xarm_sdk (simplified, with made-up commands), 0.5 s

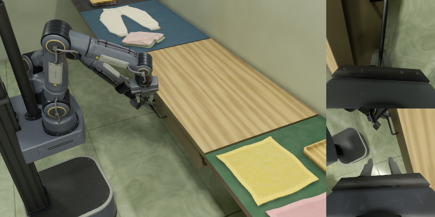R 398 -334 269, 13 35 -93, 94 -34 0, 45. L 537 -118 43, 63 -8 -77, -76 9 -64, 10. Base. Camera -71 -1370 1032, 38 71 -59, 87 -50 -4
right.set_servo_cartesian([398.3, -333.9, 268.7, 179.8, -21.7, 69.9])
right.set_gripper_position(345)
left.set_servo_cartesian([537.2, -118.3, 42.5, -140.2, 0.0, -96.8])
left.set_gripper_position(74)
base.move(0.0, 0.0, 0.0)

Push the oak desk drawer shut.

right.set_servo_cartesian([397.9, -334.1, 268.7, 179.9, -21.7, 69.9])
left.set_servo_cartesian([550.7, -122.1, 44.3, -139.2, -0.1, -96.8])
left.set_gripper_position(0)
base.move(-0.3, 0.0, 0.0)
